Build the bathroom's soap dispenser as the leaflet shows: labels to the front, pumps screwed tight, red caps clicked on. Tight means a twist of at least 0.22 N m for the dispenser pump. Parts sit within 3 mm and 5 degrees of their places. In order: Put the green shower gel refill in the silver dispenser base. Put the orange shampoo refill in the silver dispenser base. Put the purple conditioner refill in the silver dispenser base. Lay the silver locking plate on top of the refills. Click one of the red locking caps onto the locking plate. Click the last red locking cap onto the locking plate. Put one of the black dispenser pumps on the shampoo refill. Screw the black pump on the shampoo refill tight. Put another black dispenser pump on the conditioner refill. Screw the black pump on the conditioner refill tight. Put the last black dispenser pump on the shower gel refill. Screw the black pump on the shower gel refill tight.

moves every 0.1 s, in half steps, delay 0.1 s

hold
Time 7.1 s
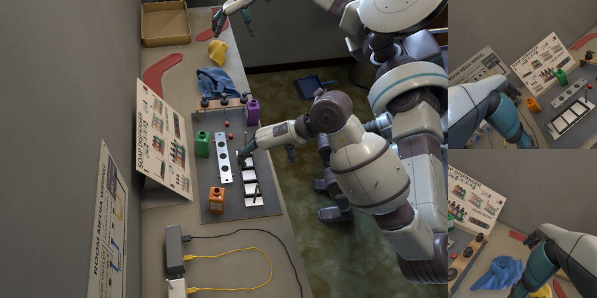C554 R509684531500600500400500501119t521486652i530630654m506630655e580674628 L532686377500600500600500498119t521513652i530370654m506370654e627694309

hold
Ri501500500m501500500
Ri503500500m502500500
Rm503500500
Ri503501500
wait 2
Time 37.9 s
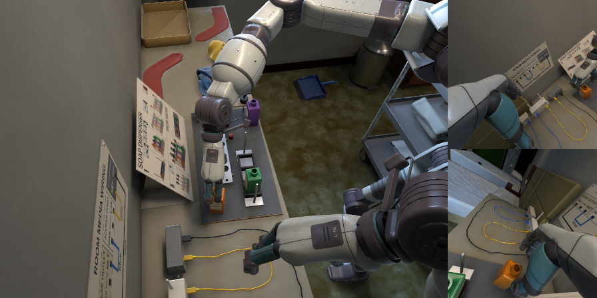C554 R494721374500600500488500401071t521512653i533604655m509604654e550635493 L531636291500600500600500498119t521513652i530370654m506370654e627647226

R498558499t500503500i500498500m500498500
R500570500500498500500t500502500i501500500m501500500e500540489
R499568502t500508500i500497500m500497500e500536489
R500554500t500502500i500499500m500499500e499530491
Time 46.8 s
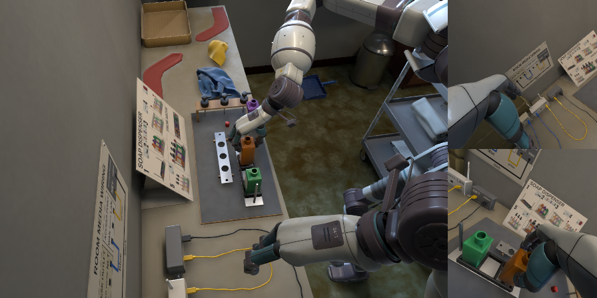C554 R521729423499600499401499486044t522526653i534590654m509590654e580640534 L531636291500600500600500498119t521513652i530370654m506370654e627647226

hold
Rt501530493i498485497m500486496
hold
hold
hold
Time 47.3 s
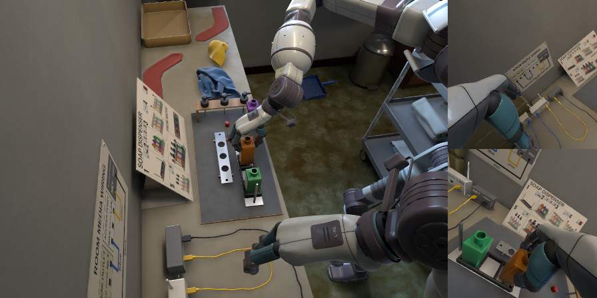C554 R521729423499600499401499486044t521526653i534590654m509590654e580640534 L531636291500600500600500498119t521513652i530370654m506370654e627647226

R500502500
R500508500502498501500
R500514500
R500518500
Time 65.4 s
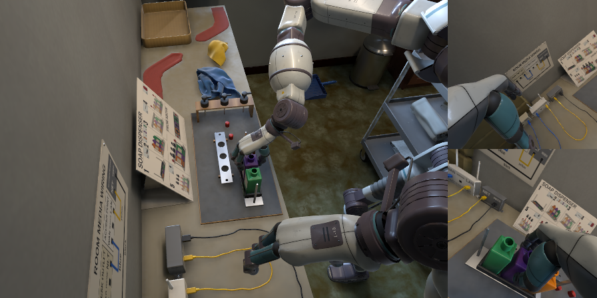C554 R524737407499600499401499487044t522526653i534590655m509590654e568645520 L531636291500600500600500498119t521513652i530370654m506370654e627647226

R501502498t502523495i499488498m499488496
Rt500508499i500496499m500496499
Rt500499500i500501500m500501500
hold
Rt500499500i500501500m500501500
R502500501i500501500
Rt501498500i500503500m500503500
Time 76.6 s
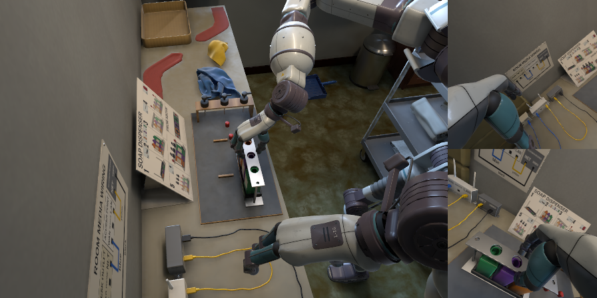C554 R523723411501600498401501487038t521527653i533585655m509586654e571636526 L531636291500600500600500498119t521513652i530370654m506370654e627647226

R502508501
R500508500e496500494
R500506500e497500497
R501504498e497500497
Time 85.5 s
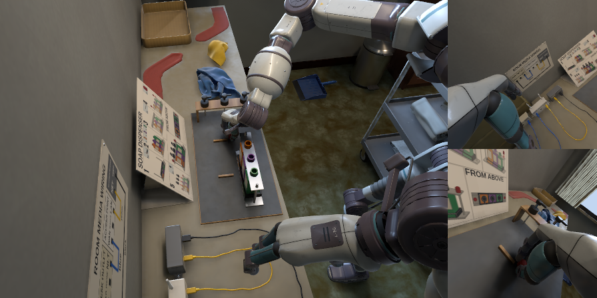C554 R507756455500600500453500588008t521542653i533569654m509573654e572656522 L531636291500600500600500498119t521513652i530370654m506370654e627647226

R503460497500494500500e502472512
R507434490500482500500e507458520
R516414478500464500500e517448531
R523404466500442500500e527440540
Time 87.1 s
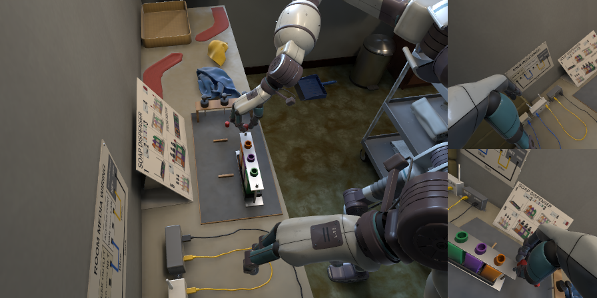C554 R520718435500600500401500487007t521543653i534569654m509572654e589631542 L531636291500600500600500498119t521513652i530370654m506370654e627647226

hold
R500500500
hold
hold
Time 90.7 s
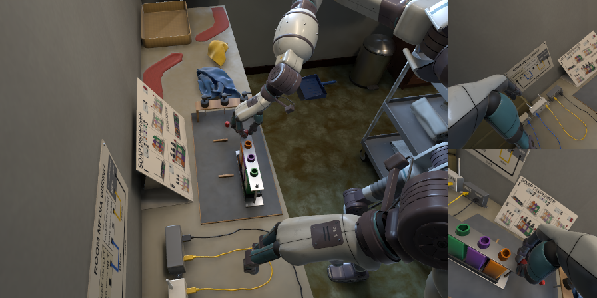C554 R521725435500600500401500487005t521544653i534566654m508572654e588635541 L531636291500600500600500498119t521513652i530370654m506370654e627647226

Rt500499500i500501500m500501500
hold
Ri500501500m500501500
Rt500500499i500501500m500501500
Rt500498500i500503500m500503500
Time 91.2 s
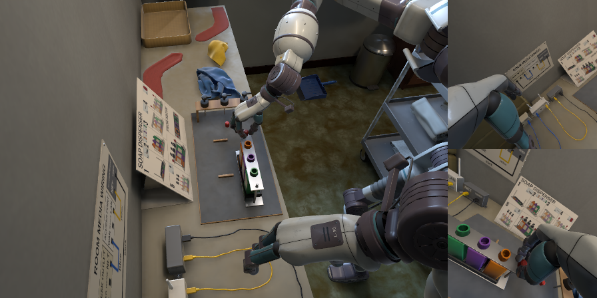C554 R520725435500600500401500487009t520541653i534568654m508573654e588634541 L531636291500600500600500498119t521513652i530370654m506370654e627647226

Rt501494500i501511500m500508500
Rt501491500i500513500m501512500
Rt501494500m501509500
Rt500498500m501502500
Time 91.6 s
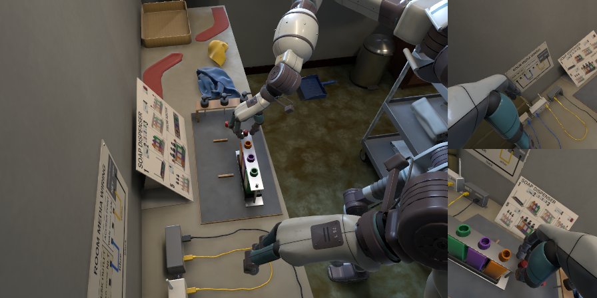C554 R520725434500600500401500487028t521533653i535580654m509584654e588634541 L531636290500600500600500498119t521513652i530370654m506370654e627647226

hold
Ri499500500
hold
hold
R498494504
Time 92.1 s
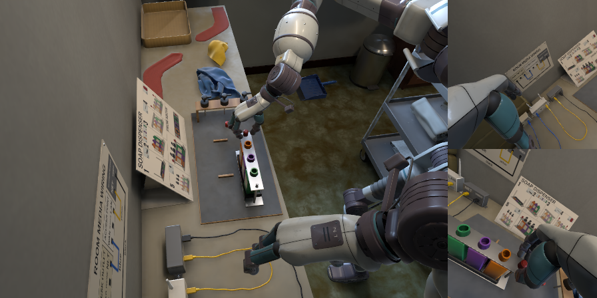C554 R520725434500600500401500487027t521534653i534581654m509582654e588634541 L531636291500600500600500498119t521513652i530370654m506370654e627647226

R495488511500498500500
R487490529500496500500
R479500550500494500500t500497500i500504500m500503500e535488526
R467520573500490500500t500496500i500505500m500504500e542490529
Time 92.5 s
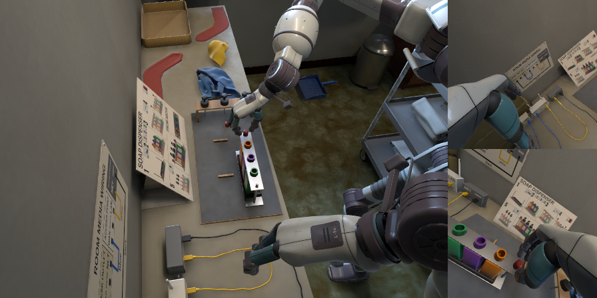C554 R518724440500600500401500484028t521534653i534582654m509583654e592633544 L531636290500600500600500498119t521513652i530370654m506370654e627647226

R461536588500488500500e548498531
R457548597500488500500e545506528
R457548597499488502500e540506524
R458550593499488502500e530504517
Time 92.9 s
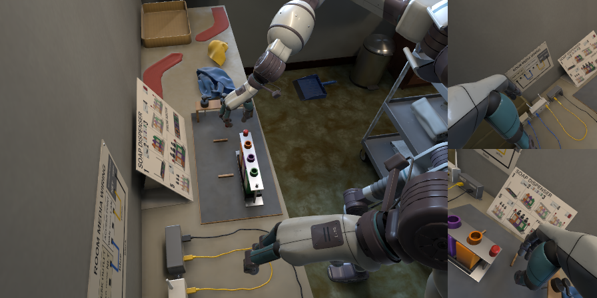C554 R510732458500600500403500476036t521530653i534586654m509586654e600633550 L531636291500600500600500498119t521513652i530370654m506370654e627647226

R461550586500490500500
R469556567500492500500
R479556545499494502500
R490548524
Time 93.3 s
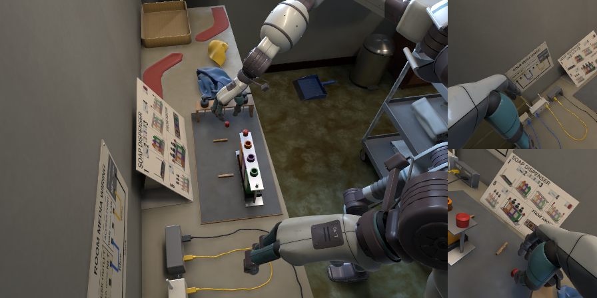C554 R503743472500600500405500469036t521530653i534586654m509586654e602635551 L531636291500600500600500498119t521513652i530370654m506370654e627647226

R496532509
R500516500500500500500
hold
hold
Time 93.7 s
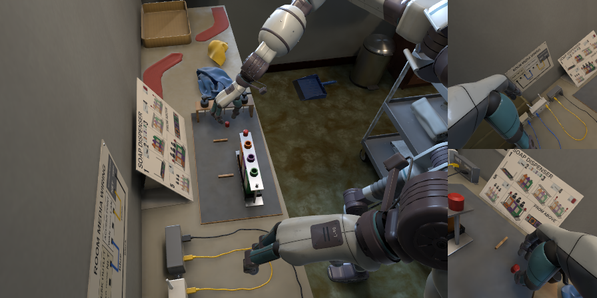C554 R503748473500600500405500469036t521530653i534586654m509586654e602637550 L531636291500600500600500498119t521513652i530370654m506370654e627647226

hold
R500508500
R501518498
R501532498
R501538498t501502500m500499500e490512493
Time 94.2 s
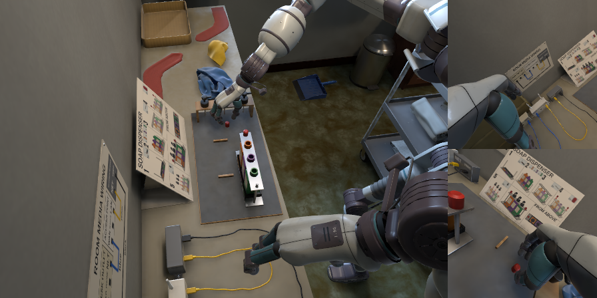C554 R503750473500600500405500469036t521530653i534586654m509586654e601639550 L531636291500600500600500498119t521513652i530370654m506370654e627647226

R500536500t501504500i500497500m500496500
R500524500
R500512500
R500504500t500501500i500501500m500501500
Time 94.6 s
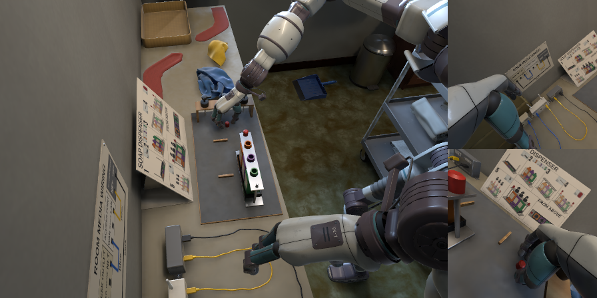C554 R503756473500600500405500469030t521533653i534584654m509583654e599641549 L531636291500600500600500498119t521513652i530370654m506370654e627647226

Rt500504499i500499500m500499500
Rt500501500m500498500
Rt500503500i500497500m500496500
Ri500497501m500496501
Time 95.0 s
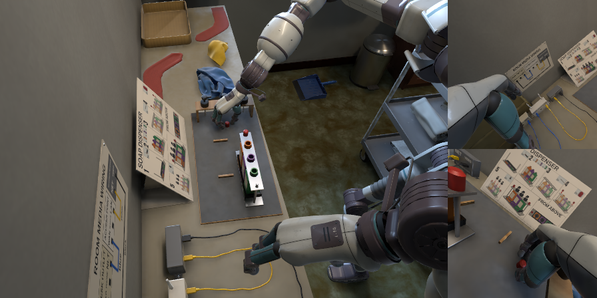C554 R503756473500600500405500469026t522536653i534583654m509581654e599641548 L531636291500600500600500498119t521513652i530370654m506370654e627647226

Rt500503501i500497501m500496501
Rt500503500i500496500m500495500
Rt500503501i500494500m500494500
Rt500505500i500494500m500494500
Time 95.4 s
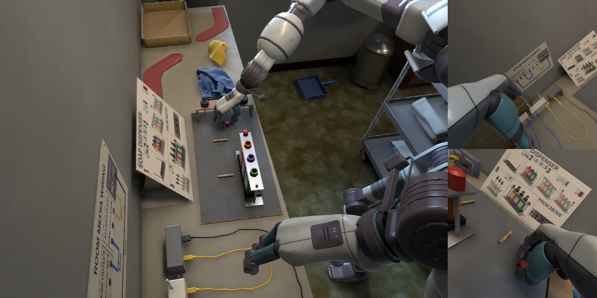C554 R503756473500600500405500469017t522539653i534578655m509575655e599641548 L531636291500600500600500498119t521513652i530370654m506370654e627647226

Ri500495500m500495500
Ri500494500m500494500
Rt499500500i500494500m500499500
Ri500494500m500500499
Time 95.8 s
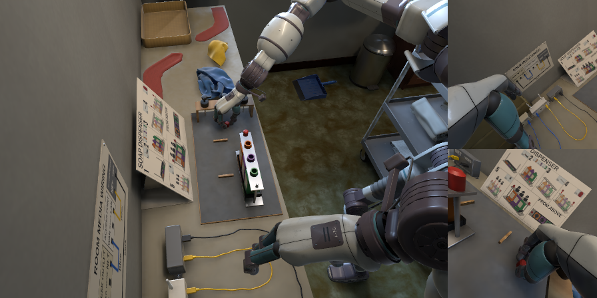C554 R503756473500600500405500469011t522540654i534572655m509571656e599641548 L531636291500600500600500498119t521513652i530370654m506370654e627647226

Rt500505498i500498499m499497498
Rt501510498i499498499m499494498
Rt501510497
Rt501510498i499497499
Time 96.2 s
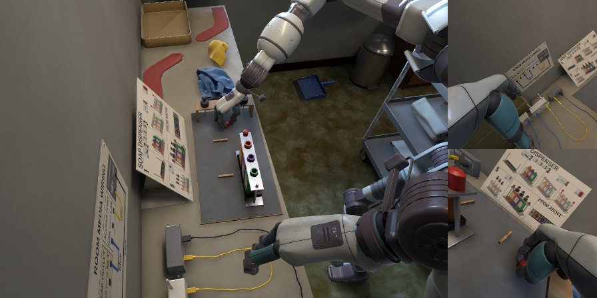C554 R503756473500600500405500469008t521542653i534571655m509570655e599641548 L531636291500600500600500498119t521513652i530370654m506370654e627647226

Ri499496498m500495498
Ri499495498
hold
hold
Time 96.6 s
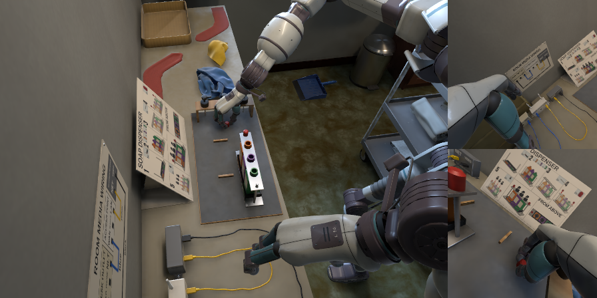C554 R503756473500600500405500469008t521542654i534571655m509570655e599641548 L531636291500600500600500498119t521513652i530370654m506370654e627647226

R500488500
R500472500
R500442500
R500418500
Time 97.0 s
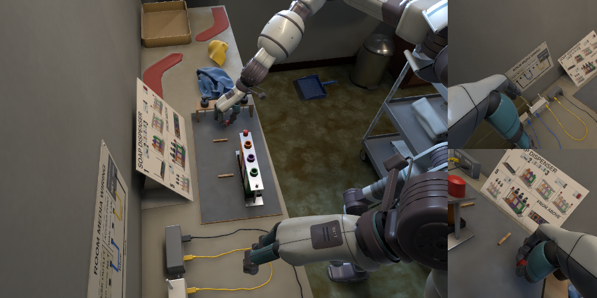C554 R503751473500600500405500469008t521542654i534571655m509570655e601639550 L531636291500600500600500498119t521513652i530370654m506370654e627647226

R501398498e522452514
R501392498e524448515
R500390496t502511496i499495498e523452512
R502398490t502512496i499494498m500494497e523462512
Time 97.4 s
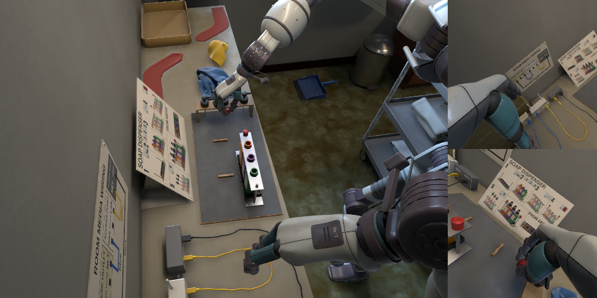C554 R503730473500600500405500469008t521542654i534571655m509570655e606629553 L531637291500600500600500498119t521513652i530370654m506370654e627647226

R506416470t502513496e507470503
R514442447e486478492
R519468419
R524488402t501511497m499494498
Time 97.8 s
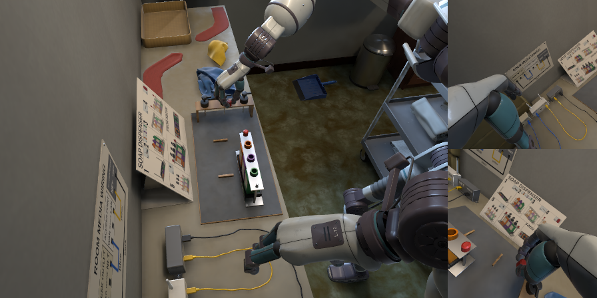C554 R506717463500600500405500469007t522543653i534571655m510570655e605625552 L531636291500600500600500498119t521513652i530370654m506370654e627647226

R528500393t501512497
R526500392e435500459
R529500391e432498456
R529498391e430500451
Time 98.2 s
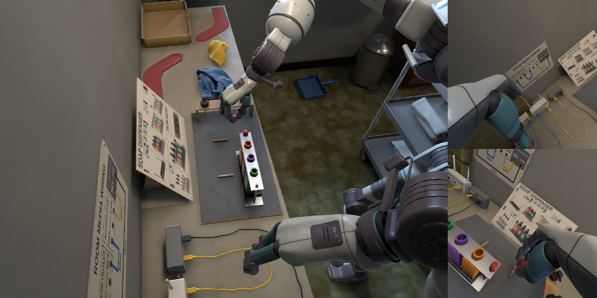C554 R511717441500600500405500469007t522543653i534571655m509570655e593625545 L531636291500600500600500498119t521513652i530370654m506370654e627647226

R529500391e429506446
R527500390e427506441
R529500391e426506434
R531502391e426508429
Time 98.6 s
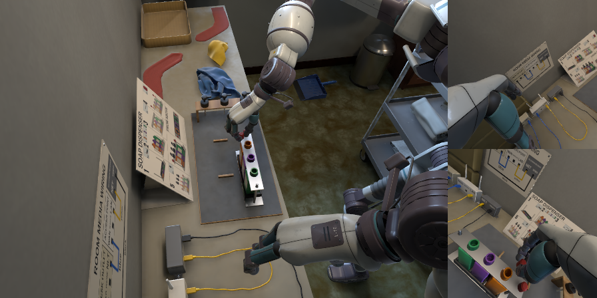C554 R517717419500600500405500469007t522543653i534571655m509570655e578626533 L531636291500600500600500498119t521513652i530370654m506370654e627647226

R528500393e428510424
R527500390e428510415
R527500390e430510409
R528502393e435512407
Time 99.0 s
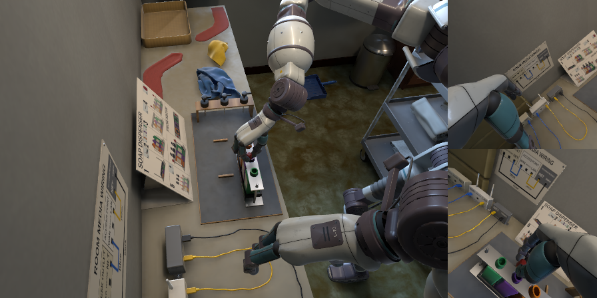C554 R523717397500600500405500469007t522543653i534571655m509570655e563628516 L531636291500600499600500498119t521513652i530370654m506370654e627647226

R525506404e445514414
R521508420
R514512447
R508512471t501511497
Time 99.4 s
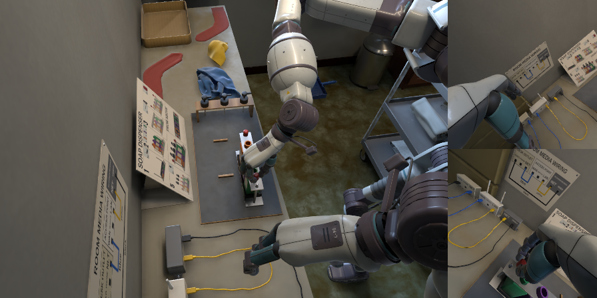C554 R527718380500600500405500469007t522543653i534571655m509570655e554631501 L531637290500600500600500498119t521513652i530370654m506370654e627647226

Rt501510497m500495498
Rt501509498i499495499
hold
Ri499495498
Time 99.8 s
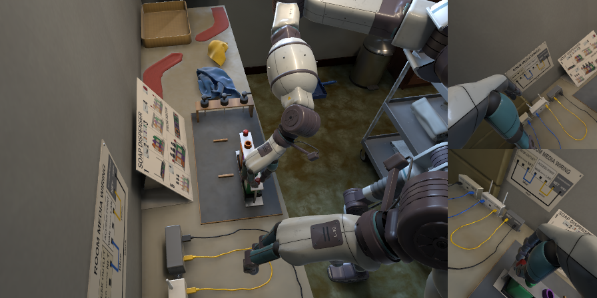C554 R528719379500600500405500469008t522542654i534570655m509570655e554632500 L531636291500600500600500498119t521513652i530370654m506370654e627647226

hold
hold
R500502500
R502504501
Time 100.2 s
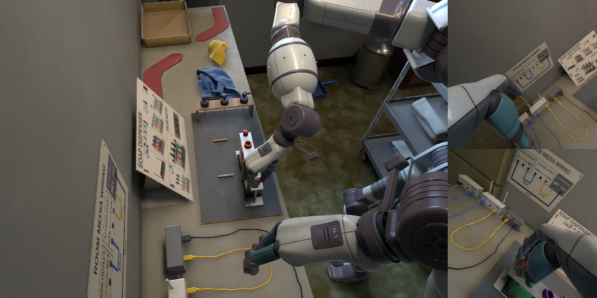C554 R528719379500600500405500469008t522542654i534570654m509570655e554632500 L531636291500600500600500498119t521513652i530370654m506370654e627647226

R502504501
R502506501
R500510500
R500514500
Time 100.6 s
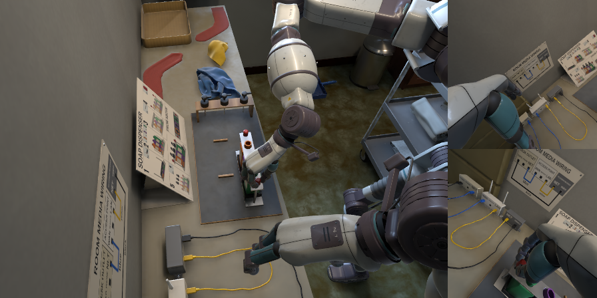C554 R528720379500600500405500469008t522542654i534570654m509570655e554633500 L531636291500600500600500498119t521513652i530370654m506370654e627647226

R500512500
R500508500
hold
hold
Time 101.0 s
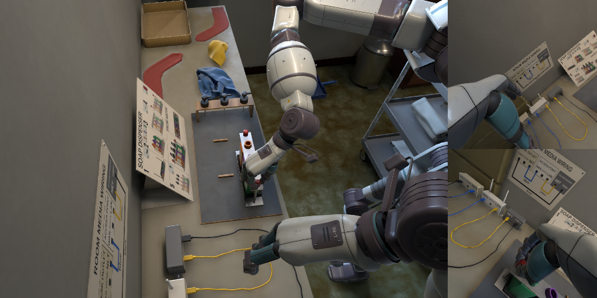C554 R528722379500600500405500469008t522542654i534570654m509570655e554635500 L531636291500600500600500498119t521513652i530370654m506370654e627647226

hold
R500504500t502515496i498493498m499493497
R500510500t503522492i498489496m499490495e498498495
R500516500m499489495e497502492
R500516500t503522492i497487496m499488495
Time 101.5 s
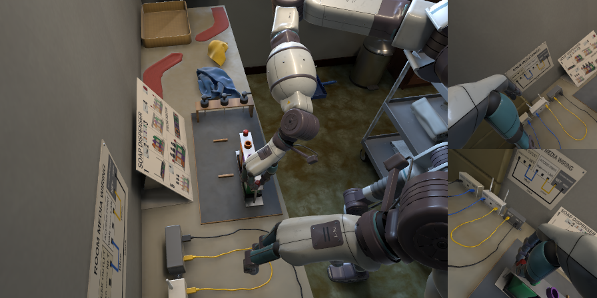C554 R528724379500600500405500469006t522544653i534570655m509570655e553635499 L531636291500600500600500498119t521513652i530370654m506370654e627647226

R500518500
R500512500
R500512500t503525491i497486494m499488494
Rt504528489i497485493m499486493
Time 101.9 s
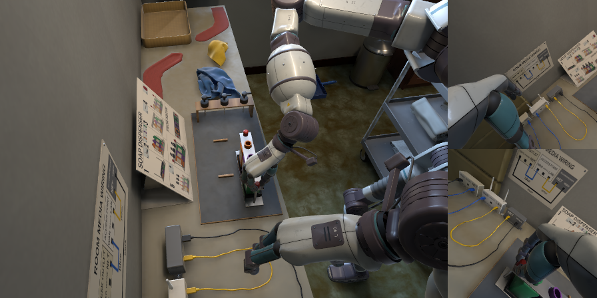C554 R528725379499600499405499469006t522543653i533569655m509569655e553636499 L531636291500600500600500498119t521513652i530370654m506370654e627647226

Rt504531488i497484493m499485493
R502510501501500498500
hold
R500508500
R500504500
R500500500
R501496498
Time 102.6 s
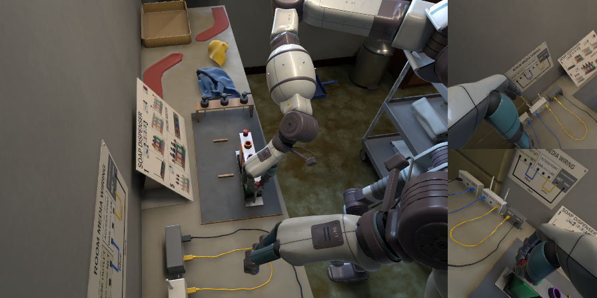C554 R528725379500600500405500469006t522543653i534570654m510569655e553636499 L531636291500600500600500498119t521513652i530370654m506370654e627647226

R501494498
Rt503525491i497487495m498488494
hold
Rt503529489i497486494m498486493
Rt504531487i497484493m498485492
hold
